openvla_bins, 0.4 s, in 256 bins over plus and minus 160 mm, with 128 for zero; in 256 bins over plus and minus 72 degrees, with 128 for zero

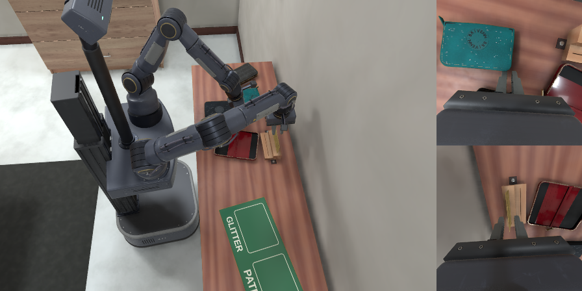R 245 -59 1345, 4 54 84, -100 9 -1, 22. L 119 -160 1516, 33 46 82, 19 82 -54, 9. Base. Camera 1210, 1 -55 -84

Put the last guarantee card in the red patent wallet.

128 128 128 128 128 128 51 124 129 129 128 128 128 22 128 128 128
